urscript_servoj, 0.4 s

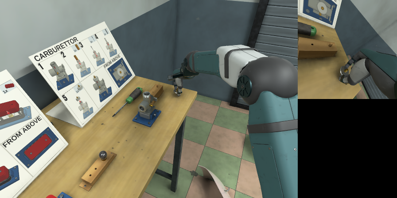R joints 5 38 78 25 0, 757 -40 21, 4 0 -100, 100 -8 4, 18, tips 15 23 125, 15 69 126, 7 43 74. Torso joints 469. Base. Camera 50 264 549, 77 -19 -60, -24 -97 -1
servoj([0.0797, 0.6696, 1.3527, 0.4313, -0.0014])
rq_move(208)
set_thumb([0.015, 0.023, 0.125])
set_index([0.015, 0.069, 0.126])
set_middle([0.007, 0.043, 0.074])
set_torso([0.469])
set_base([0.000, 0.000, 0.0000])

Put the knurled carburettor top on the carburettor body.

servoj([0.0373, 0.5446, 1.3653, 0.5435, 0.0005])
rq_move(250)
set_thumb([0.016, 0.038, 0.120])
set_index([0.018, 0.054, 0.122])
set_middle([0.007, 0.044, 0.068])
